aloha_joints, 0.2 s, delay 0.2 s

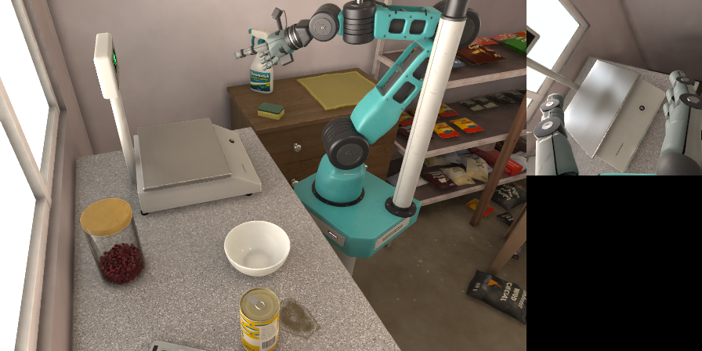R joints 36 -39 136 24 24 121, 161 -242 336, 42 -75 -51, -89 -22 -41, 106, tips 0 -64 122, 19 62 123, 0 62 123, -19 62 123. Camera 814 589 732, -51 -61 -60, -77 64 0
[0.620, -0.687, 2.375, 0.418, 0.425, 2.118, 1.00, 0.000, -0.064, 0.122, 0.019, 0.062, 0.123, 0.000, 0.062, 0.123, -0.019, 0.062, 0.123]

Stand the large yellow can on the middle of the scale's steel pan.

[0.525, -0.634, 2.349, 0.391, 0.443, 2.071, 1.00, 0.000, -0.064, 0.122, 0.019, 0.062, 0.123, 0.000, 0.062, 0.123, -0.019, 0.062, 0.123]
